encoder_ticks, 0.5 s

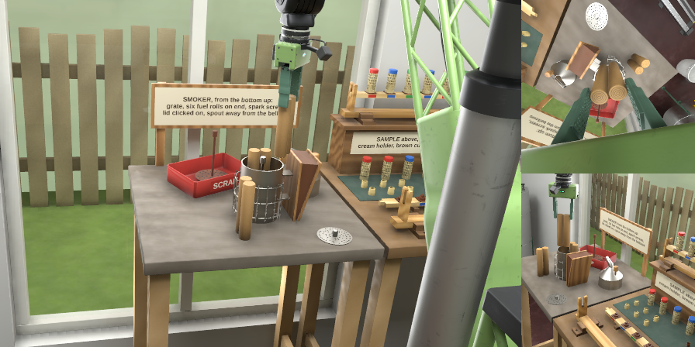R joints -5 25 95 0 61 -47, 814 68 308, -1 0 -100, -79 61 1, 56. Torso joints 575. Base. Camera -446 497 681, 88 -27 -39, -25 -96 9
1990,2336,3124,2048,2737,1513,56,575,0,0,2048

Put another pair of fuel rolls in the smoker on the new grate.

1983,2360,3085,2046,2749,1429,53,575,0,0,2048
